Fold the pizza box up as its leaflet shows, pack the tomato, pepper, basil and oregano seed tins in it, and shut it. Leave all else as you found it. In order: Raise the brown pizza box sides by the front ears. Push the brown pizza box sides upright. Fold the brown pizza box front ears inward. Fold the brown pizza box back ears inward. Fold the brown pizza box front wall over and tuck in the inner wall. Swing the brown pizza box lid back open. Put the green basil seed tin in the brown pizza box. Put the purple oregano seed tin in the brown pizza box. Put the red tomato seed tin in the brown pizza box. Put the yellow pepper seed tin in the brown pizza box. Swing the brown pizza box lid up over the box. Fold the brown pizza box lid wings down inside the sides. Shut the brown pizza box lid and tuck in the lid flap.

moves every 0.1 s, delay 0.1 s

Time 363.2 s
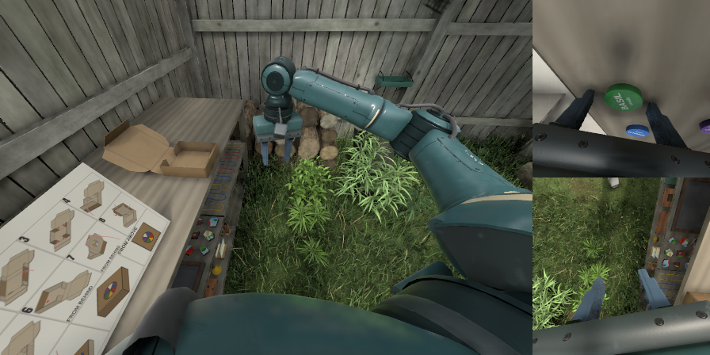C543 R509582353500600500403500476050e578547328 L346644271521587544410500543078e374557196

hold
L500500500500499500460
L500500500500499500460
L500500499500500500460
L500500499500500500460
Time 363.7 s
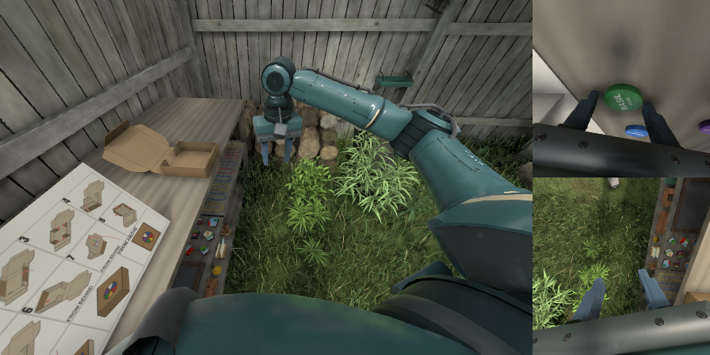C543 R509582353500600500403500476050e578547328 L346644271521587544410500543061e374557196

L500500500500500500460
L500500500500500500490
L500489503500500499490
L500470509500499498490
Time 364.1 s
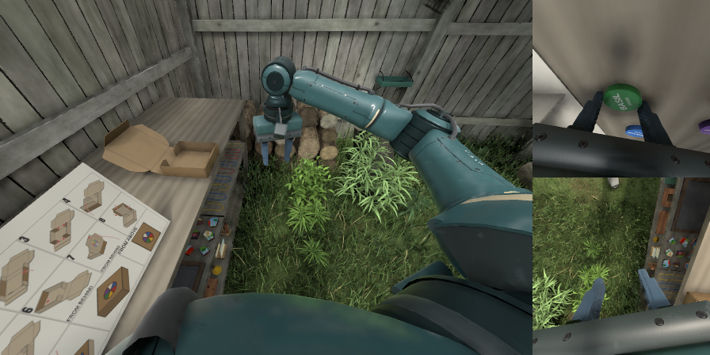C543 R509582353500600500403500476050e578547328 L346644271521587544410500543052e374557196

L501454519501498495500
L504450530501497492500
L507449540500496490500
L509448546498495489500
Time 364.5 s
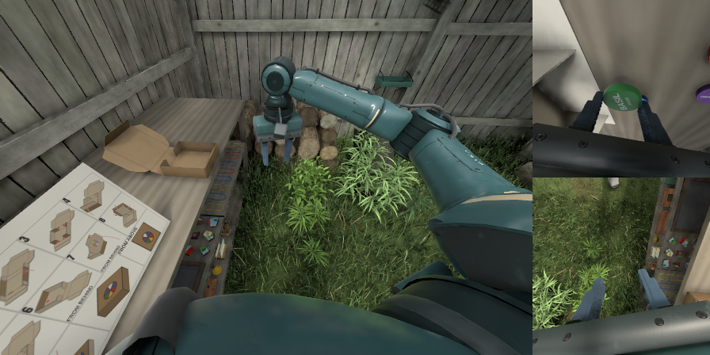C543 R509582353500600500403500476050e578547328 L347626280526585545408507539052e373553197

L511445545496495491500
L513440543493496493500e497492537
L517436537491497496500e497485537
L521435529489497500500
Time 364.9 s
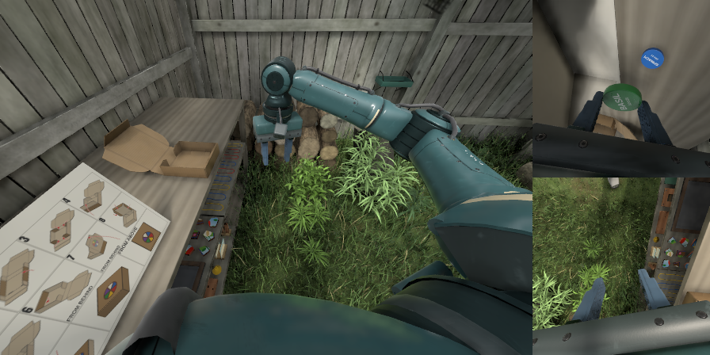C543 R509582353500600500403500476050e578547328 L352602299534585541408521532052e372553210

L528438520487496504500
L537441513486497508500
L545454504485498511500
L551468496484499513500
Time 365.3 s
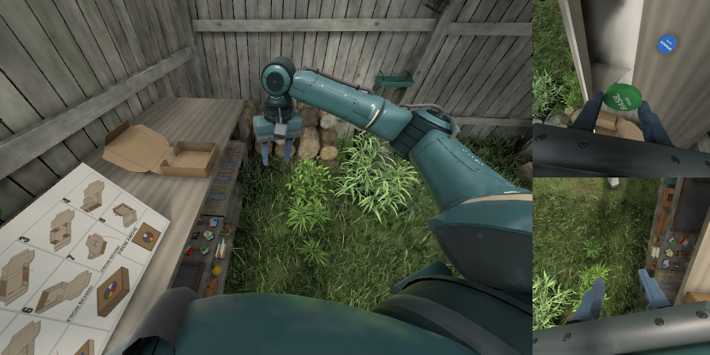C543 R509582353500600500403500476050e578547328 L364576306524594526405518524052e372545221

L552479491483500515500
L549487487484502516500e504486521
Re500500500 L536493488487502512500e504485515
L518498493493501505500
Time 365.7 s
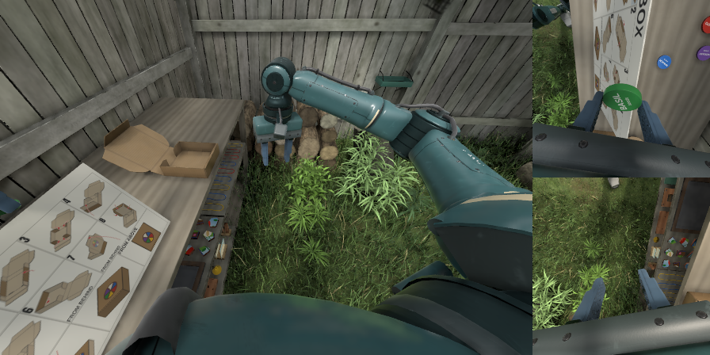C543 R509583353500600500403500476050e578547328 L385568302502600504403501522052e373539229

hold
hold
hold
hold
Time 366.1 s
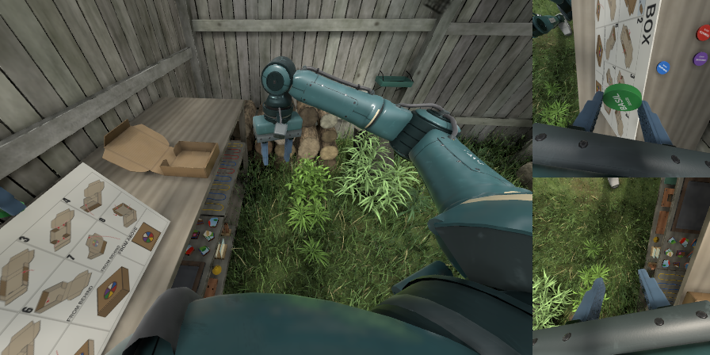C543 R509582353500600500403500476050e578547328 L387567301500600500403500523052e374536231

hold
L501500500
hold
hold
hold
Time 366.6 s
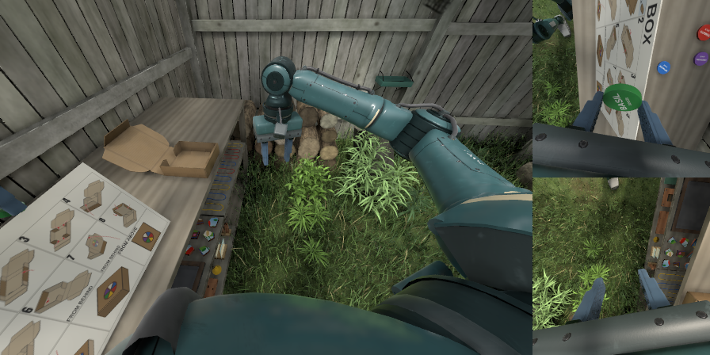C543 R509582353500600500403500476050e578547328 L388567301500600500403500523052e373536231

hold
B506497500
B516492500
L500501502 B527485501
B537480501
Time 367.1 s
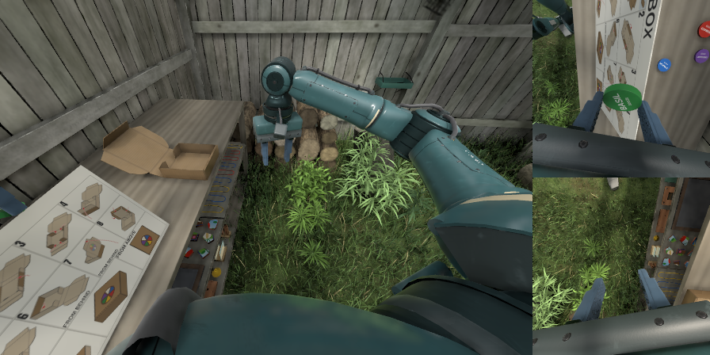C543 R509582353500600501403500476050e578547327 L388567301500600500403500523052e373536230

B546476502
B554472502
B558469502
B560468502
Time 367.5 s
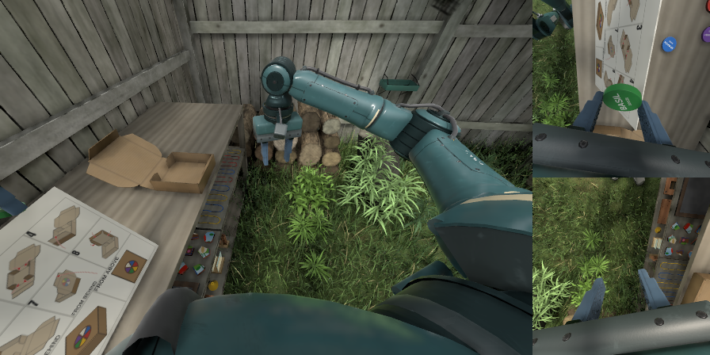C543 R509582353500600500403500476050e578547325 L388568301500600500403500523052e373536228

B558470502
B555471502
B549474502
B542478502
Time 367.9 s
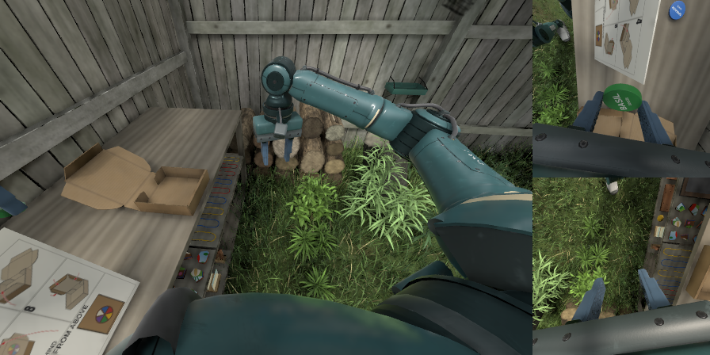C543 R509582353500600500403500476050e578547325 L388568301500600500403500523052e373536228

B533483501
B522488500
B511494500
hold
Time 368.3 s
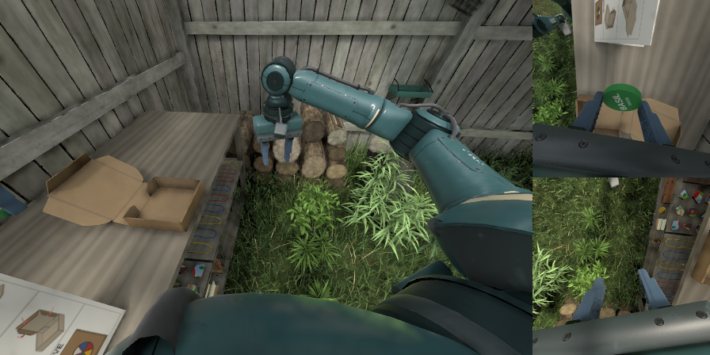C544 R509583353500600500403500476050e578547327 L388568301500600500403500523052e374536230

hold
hold
hold
hold
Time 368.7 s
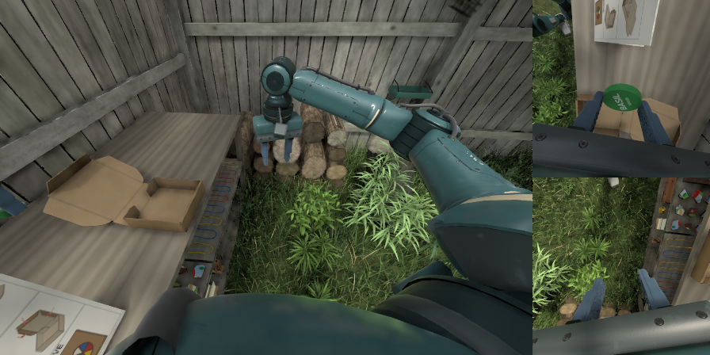C543 R509582353500600500403500476050e578547328 L388568301500600500403500523052e374536231

hold
hold
L504508510502496496500
L509516522503492492500
L514525534504489490500
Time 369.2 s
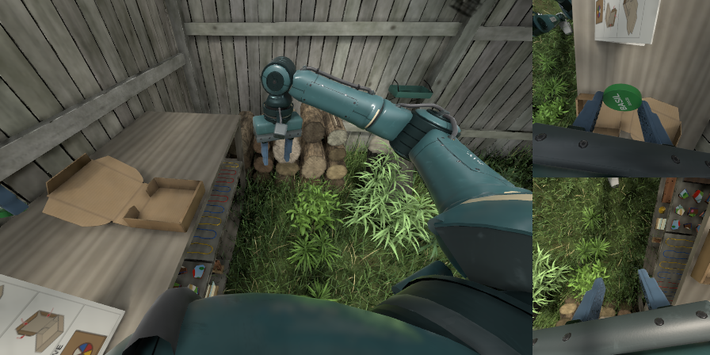C543 R509582353500600500403500476050e578547328 L388569303502600501402502521052e374537232

L517530542505486490500
L520536549505483493500
L520540555505481496500
L519544557507482502500
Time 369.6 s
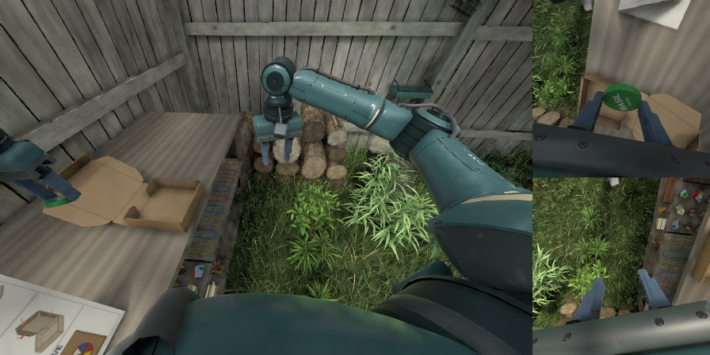C543 R509582353500600500403500476050e578547328 L395581319514599508401514502052e378543242

L518550558508483508500
L514556555512488513500e524519530
L510562549516493515500e521523521
L502564534518499512500
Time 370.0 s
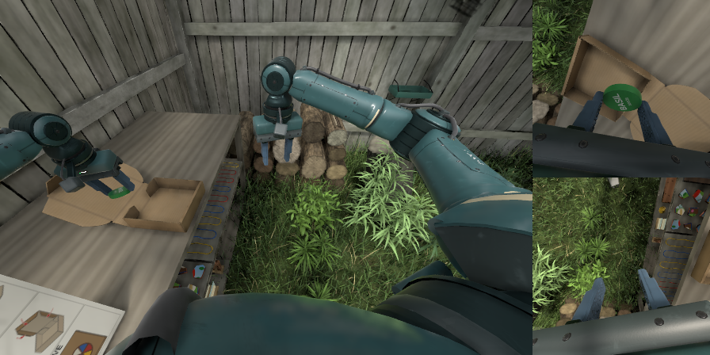C543 R509582353500600500403500476050e578547328 L402602342503598521402507481052e388551257

L497565520518503507500
L495563509515504504500
L496556502510503502500
L498546499505502501500
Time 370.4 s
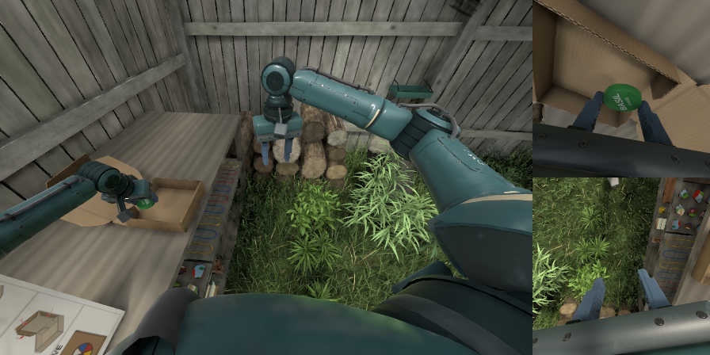C543 R509582353500600500403500476050e578547328 L403628352492590543402500482052e392564256

L499535498503502500500e506513499
L500520498e503506500
L500507499
hold
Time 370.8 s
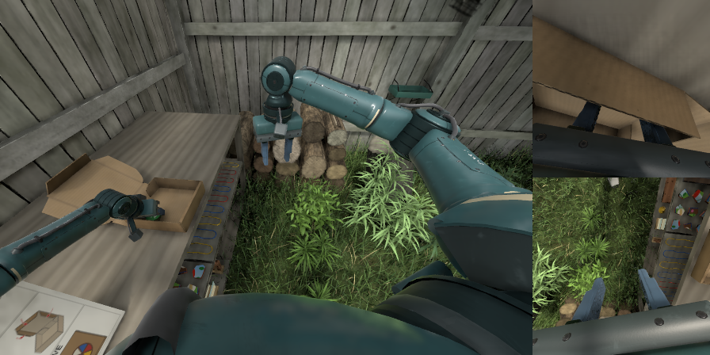C543 R509582353500600500403500476050e578547328 L402643352493587548401500485052e394571255

hold
hold
hold
L499499499
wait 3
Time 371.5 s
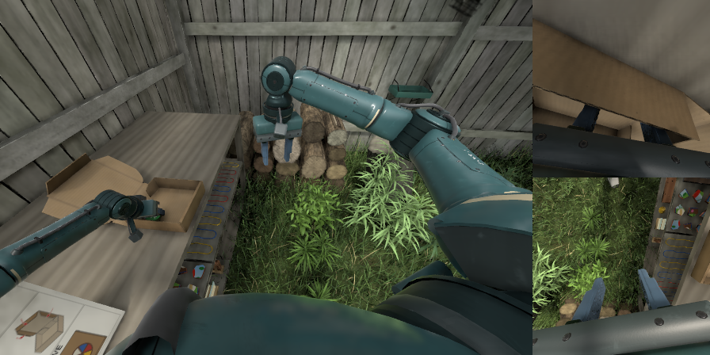C543 R509582353500600500403500476050e578547328 L402643352493587548401500485052e394571255

L500500500500500500526
hold
hold
hold
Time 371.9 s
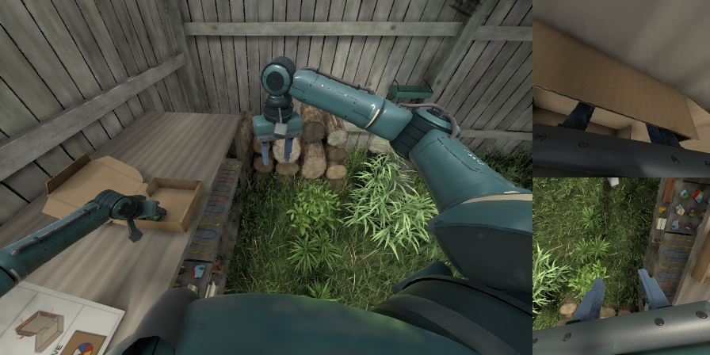C543 R509582353500600500403500476050e578547328 L402643352493587548401500485071e394571255

hold
hold
L499490500499500501500
L498472501498500501500
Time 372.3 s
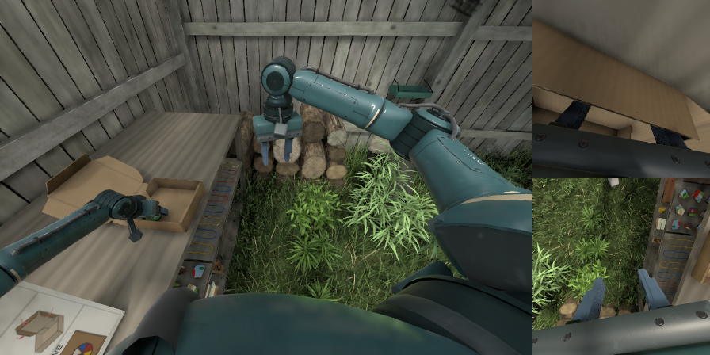C543 R509582353500600500403500476050e578547328 L402643352493587548401500485078e394571255

L493456500497500502500
L487450496495501504500
L476452489492501505500
L465459480490501505500
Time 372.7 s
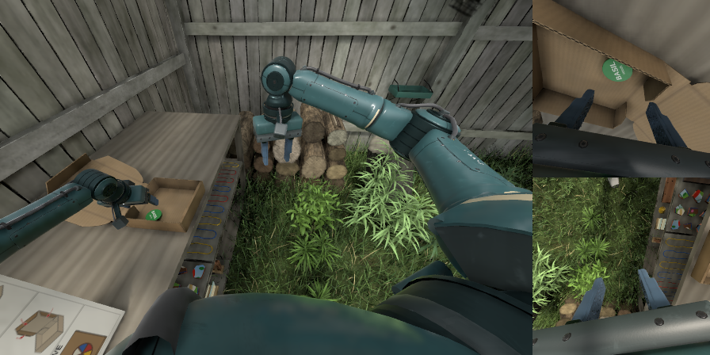C543 R509582353500600500403500476050e578547328 L398625351489590543401495486078e390564254

L455470471490500503500e481476482
L449481463492499500500
L446492458494498497500
L445499454496497495500
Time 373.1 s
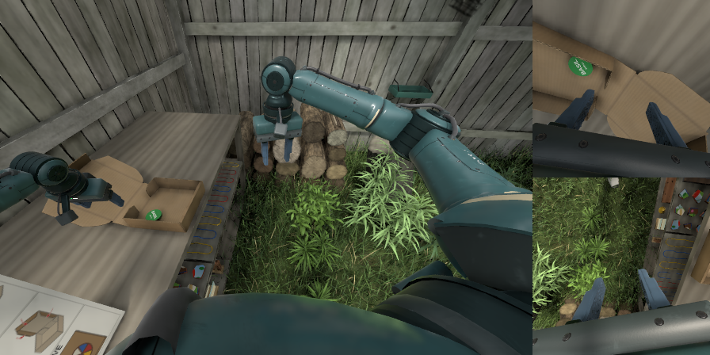C543 R509582353500600500403500476050e578547328 L379614338486594532401490486078e382554248

L446503450498496494500
L448505447500495495500
L450506445501494495500e487494452
L451506442502494496500e490493451
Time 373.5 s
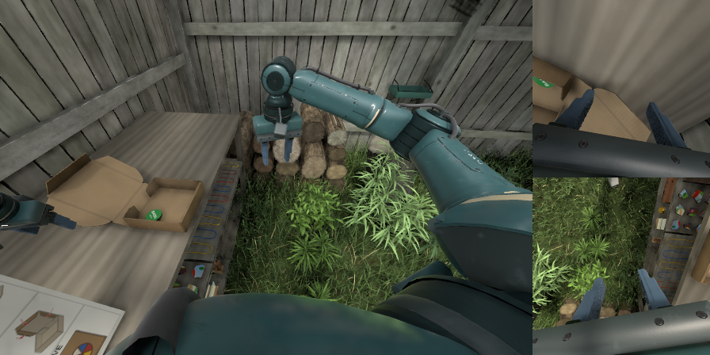C543 R509582353500600500403500476050e578547328 L356615317492595529402498481078e375553230

L454507440502493497500e493492452
L457507438502493497500
L459507437502492497500
L461507436502492498500
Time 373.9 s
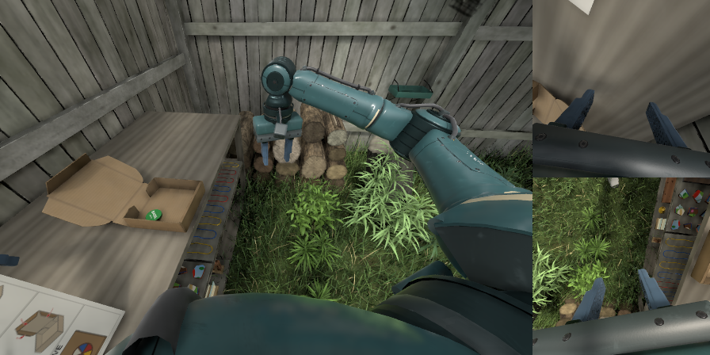C543 R509582353500600500403500476050e578547328 L337618292494595531404504471078e372550210

L466508438501491499500
L468509436500491500500
L471509439500490500500
L473510441500490500500
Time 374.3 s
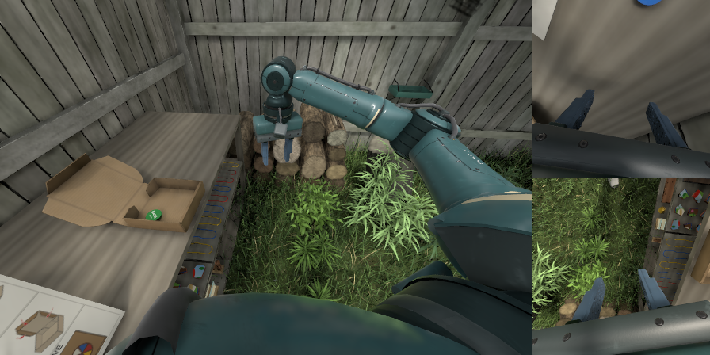C543 R509582353500600500403500476050e578547328 L323621265491594532409505459078e373546194

L476512444500490500500
L477513446500490501500
L477516451499490502500
L478519458499490502500
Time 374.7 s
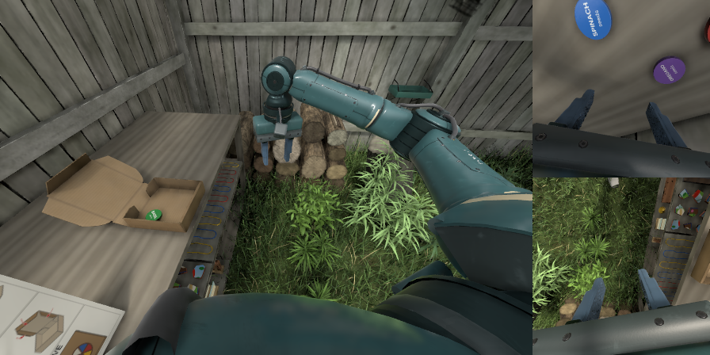C543 R509582353500600500403500476050e578547328 L313626242486594530416505446078e375542185

L484517470499493502500
L492509485
hold
L500500501500499500500
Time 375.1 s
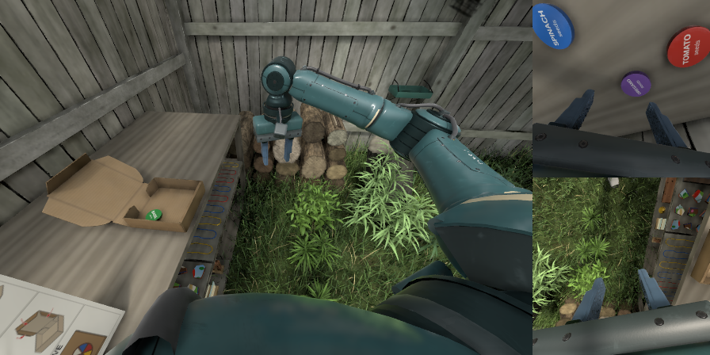C543 R509582353500600500403500476050e578547328 L307631232482594528420502440078e375542185

hold
hold
hold
L496506497
L492513493499499501500
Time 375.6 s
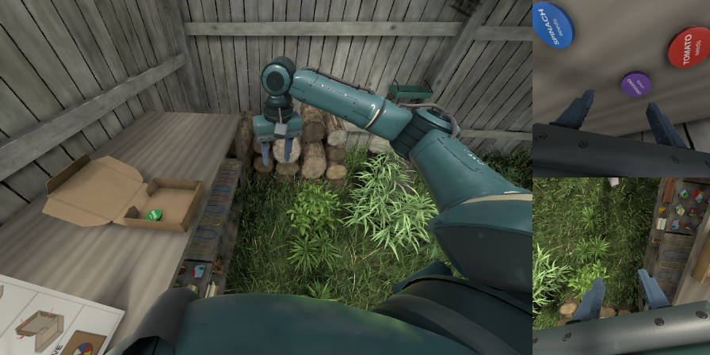C543 R509582353500600500403500476050e578547328 L307631232481594528421503439078e375542185

L490521492499497502500
L490524494499496502500
L491523497
L493519500
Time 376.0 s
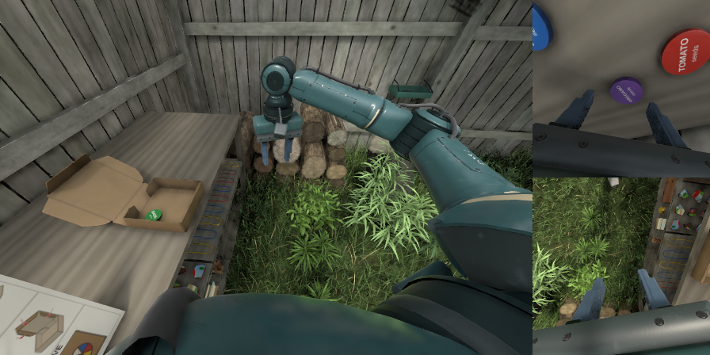C543 R509582353500600500403500476050e578547328 L304639229479594526423500436078e374548189

L497511501
L499504501
hold
hold
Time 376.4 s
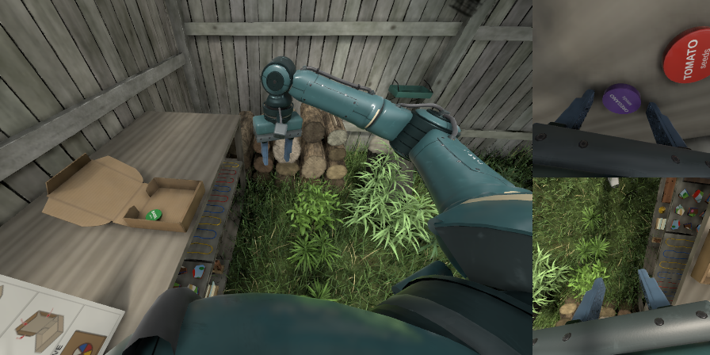C543 R509582353500600500403500476050e578547328 L302644229478594526423500436078e374553193

L500500500500500500460
L500500500500500500460
L500500500500500500460
L500500500500500500460
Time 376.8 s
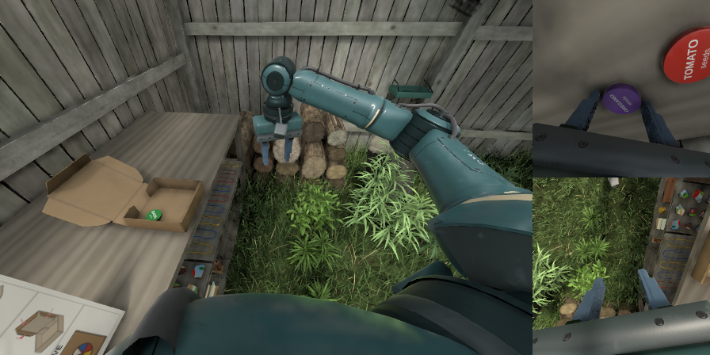C543 R509582353500600500403500476050e578547328 L302644229478594526423500436058e374553193

L500500500500500500460
L500500500500500500490
L500498500500500500490
L500490503501500500490
L501481507501501499500
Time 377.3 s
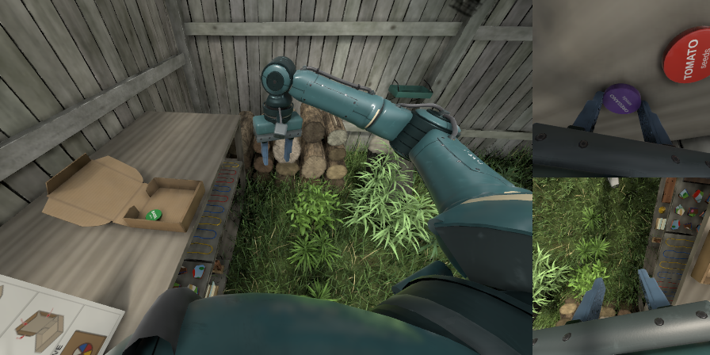C543 R509582353500600500403500476050e578547328 L302644229478594526423500436052e374553193

L505477517501503497500
L510480528502504496500
L515489539502505494500e498498511
L519495547502507493500
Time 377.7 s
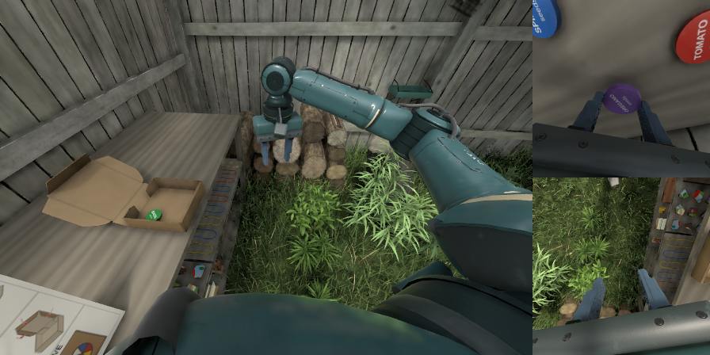C543 R509582353500600500403500476050e578547328 L304636236482594528421504438052e374549192

L523500553501508493500
L527502555500508493500
L532501557499507493500
L536498560497507493500
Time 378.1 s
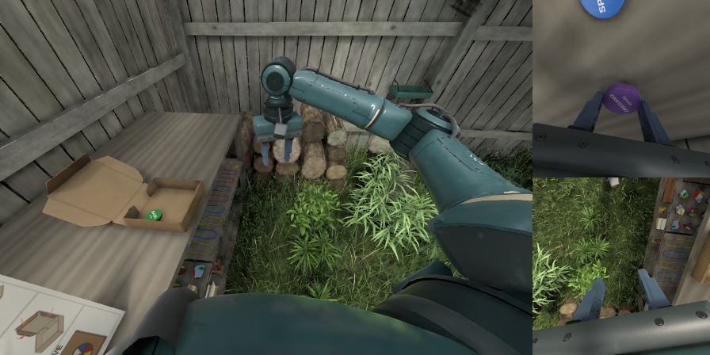C543 R509582353500600500403500476050e578547328 L313635257495595531416513447052e372552201

L539495560494507494500e500502537
L541492561493507496500
L544488561492507498500
L546486561491506499500
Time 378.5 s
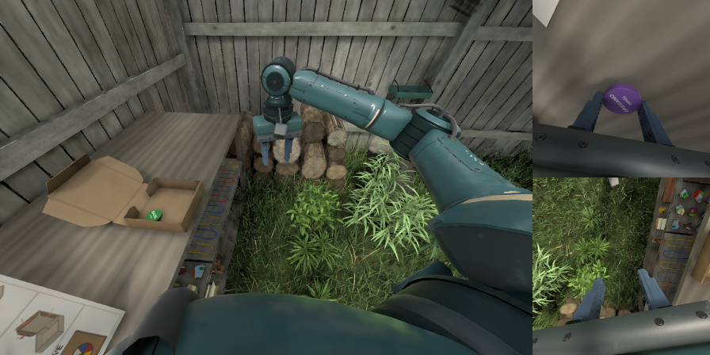C543 R509582353500600500403500476050e578547328 L329634282505597524412516454052e372554216

L548483560491505501500
L550483559492505502500e512493548
L553483557494505503500e514492549
L554484555495504503500e519492548
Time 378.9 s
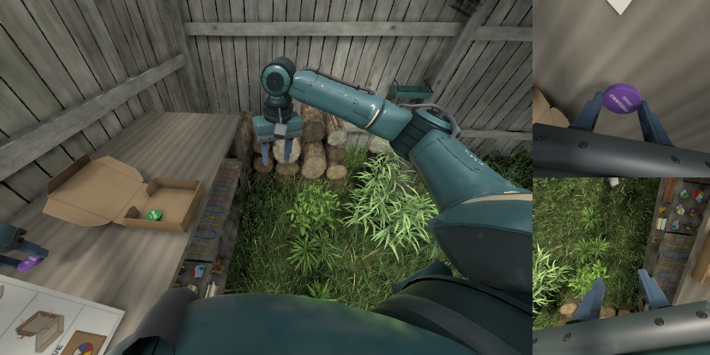C543 R509582353500600500403500476050e578547328 L349627307506599511409510460052e376552235

L557487553497503504500
L558490551498502505500
L558494549500501505500
L557498547502499506500
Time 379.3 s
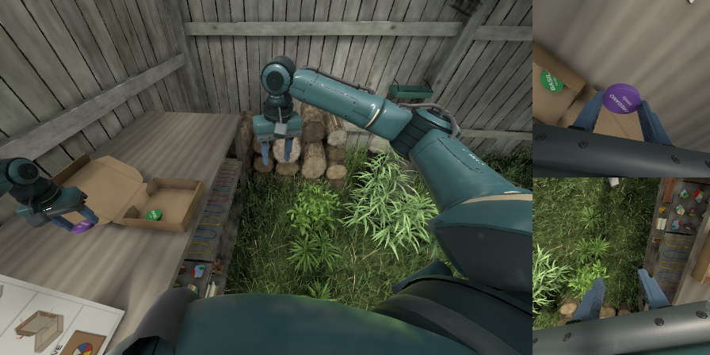C543 R509582353500600500403500476050e578547328 L373621329500600506407502464052e385550254

L556502545505498506500
L554507543508497506500e532502530
L551512540510497505500
L548516537510497504500
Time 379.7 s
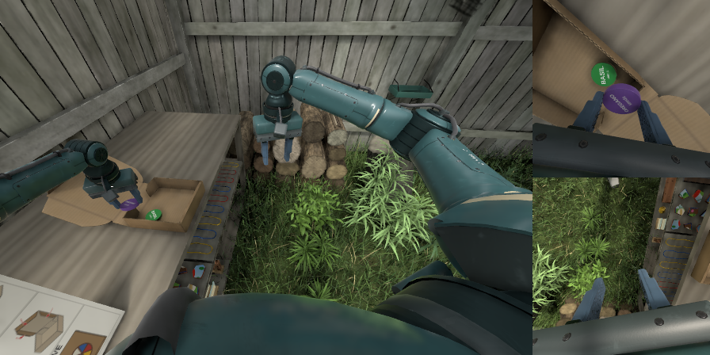C543 R509582353500600500403500476050e578547328 L396622348491599511408496462052e399551269

L544522531510497503500
L538526526510497502500
L529529519508498501500
L521530513506499500500
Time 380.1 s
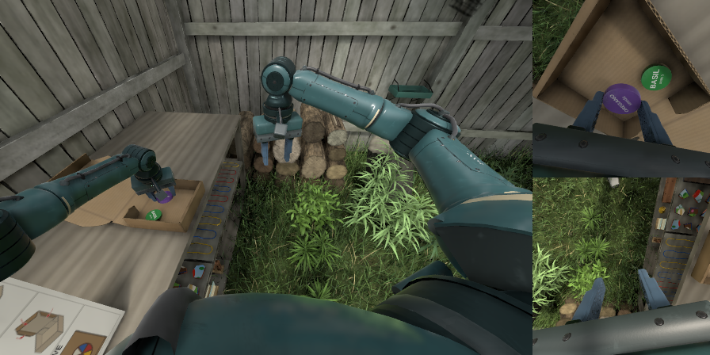C543 R509582353500600500403500476050e578547328 L415630362486596524410498457052e413556277

L513530506504500500500
L506526501503500501500
L502516499
hold
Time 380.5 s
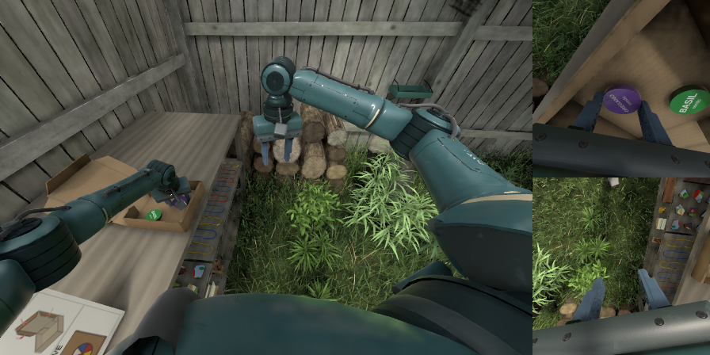C543 R509582353500600500403500476050e578547328 L421642365485594530410500456052e422564278

hold
L499500500500500500526
hold
hold
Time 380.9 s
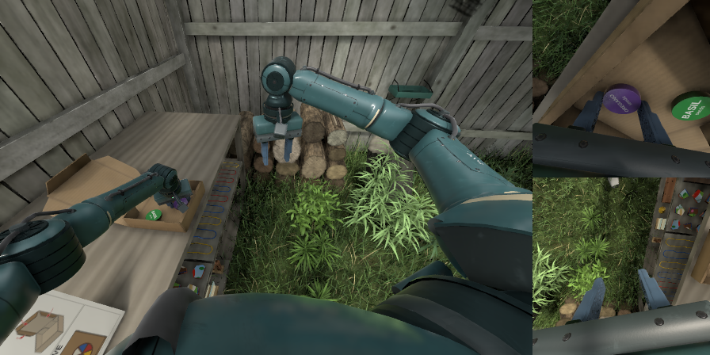C543 R509582353500600500403500476050e578547328 L422644365485594531410500456053e423565278

hold
hold
hold
L499497500499500500500
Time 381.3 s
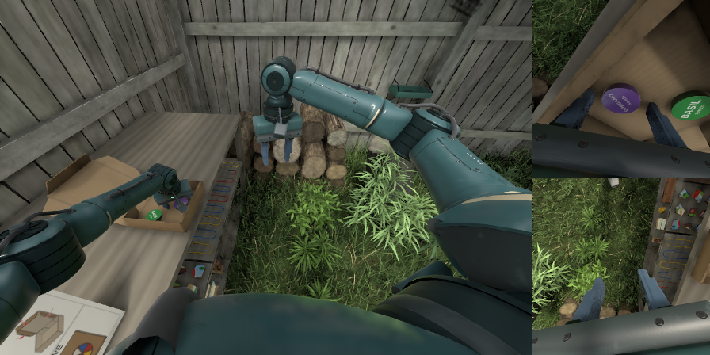C543 R509582353500600500403500476050e578547328 L421644365485594531410500456078e423565278

L496481498498501499500e487486500
L490464495497502499500
L478458485494504500500
L469464475491507500500
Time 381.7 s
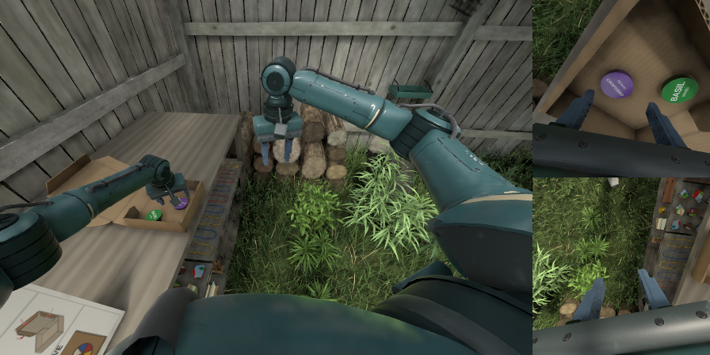C543 R509582353500600500403500476050e578547328 L418634363486595528409499458078e417560278

L459472467489509499500
L453479460487511499500e462484476
L450486455487512499500e464486474
L448490451486512499500e468489474
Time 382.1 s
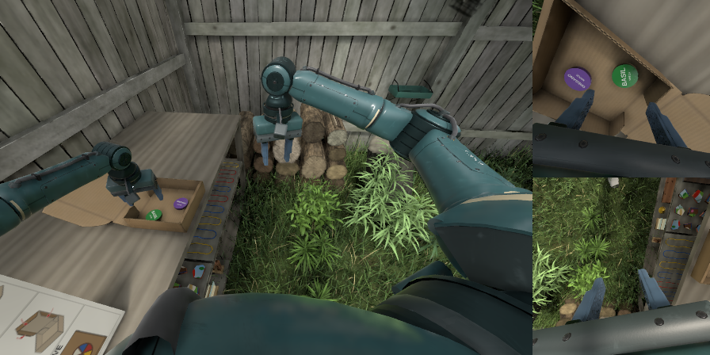C543 R509582353500600500403500476050e578547328 L401623349489598515404494471078e401552270

L445495448486511499500e471492471
L445498446487510500500e473494470
L444500443487509500500e475496468
L445502442487509500500e479497470
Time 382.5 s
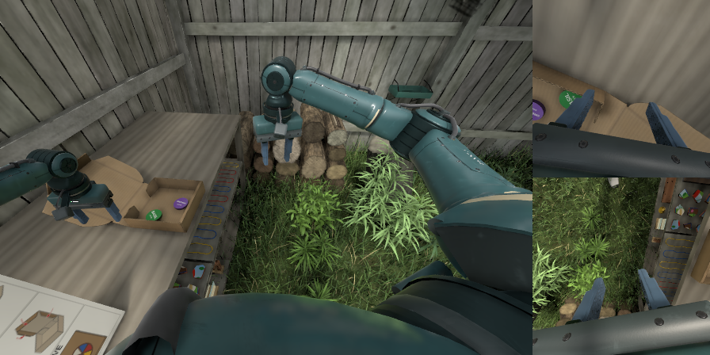C543 R509582353500600500403500476050e578547328 L378621327491600497401491488078e388548258

L447503440488509500500e480497467
L448505437489509501500e481498464
L450506434490509500500e482498460
L453506434490509500500e485496462
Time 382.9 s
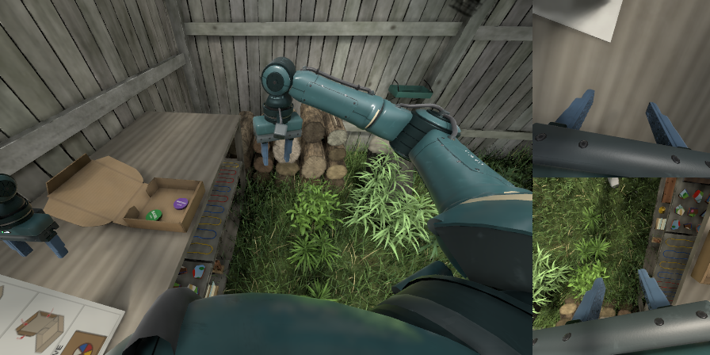C543 R509583353500600500403500476050e578547328 L356623302489598482401489503078e379547243

L457508431491509500500
L459507431492509500500
L463507432493509499500
L465507431492510499500
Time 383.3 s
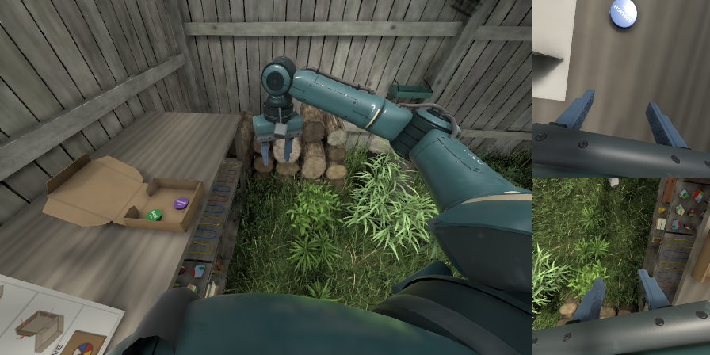C543 R509582353500600500403500476050e578547328 L338625273487595472402491517078e373546226

L468507433493510499500
L470507435494509499500
L472507436494508500500
L473507438494508500500
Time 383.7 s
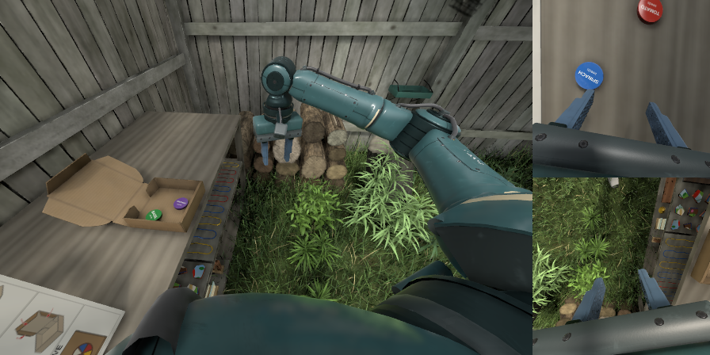C543 R509582353500600500403500476050e578547328 L324628245484592465405496531078e371545210

L476508443494507500500
L477510445494506499500
L479513451495506499500
L482515458496505500500
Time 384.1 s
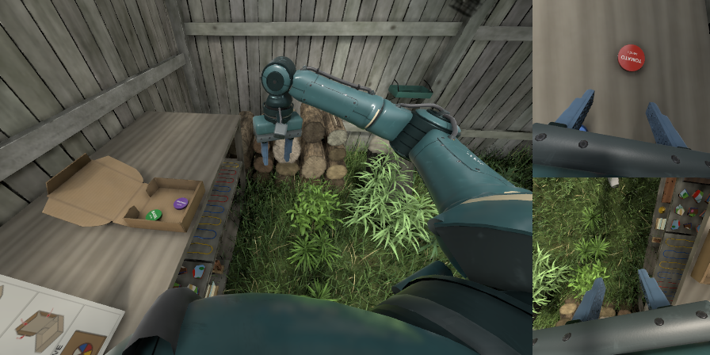C543 R509582353500600500403500476050e578547328 L314632221482590459409500541078e372545199

L489510475
hold
hold
L500500501500500500500
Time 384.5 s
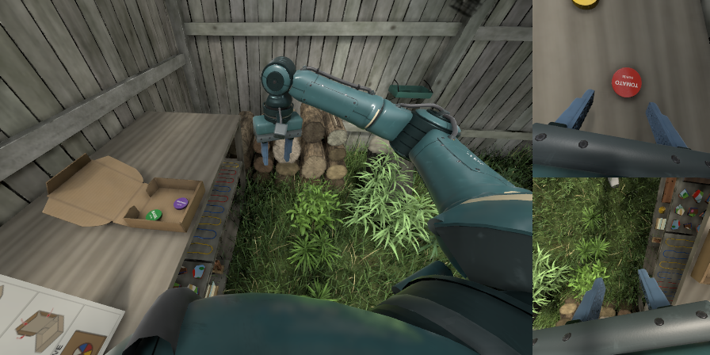C543 R509582353500600500403500476050e578547328 L310635213480588458410501544078e372546198

L500500500
L500501499
L496503494
L491506488499501501500e499501505
L488511484499502501500
